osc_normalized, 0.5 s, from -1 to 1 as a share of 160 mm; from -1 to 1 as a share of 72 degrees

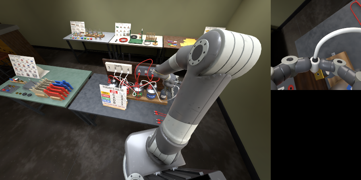R 476 -305 1131, 6 -66 -75, -55 61 -58, 10, tips 0 -19 157, 30 101 174, 0 14 160, -30 95 177. Base. Camera 15 142 1729, 62 -12 -77, -19 -98 0

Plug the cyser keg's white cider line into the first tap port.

[0.236, 0.410, -0.049, -0.153, 0.147, 0.354, 1.00, 0.000, 0.000, 0.000, 0.000, 0.000, 0.000, 0.000, -0.010, -0.003, 0.000, 0.000, 0.000, 0.000, 0.000, 0.000]
